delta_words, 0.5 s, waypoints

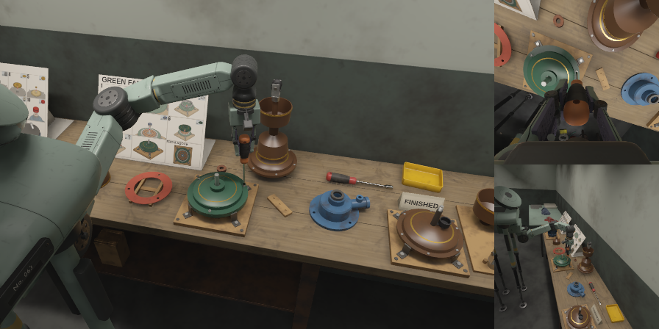R -4 710 914, 0 100 0, 99 0 14, 30. Base. Camera 934, 0 65 76, 100 -1 0

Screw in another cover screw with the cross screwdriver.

R right 3 down 2 away 1 cw 59 close 9 B500500500
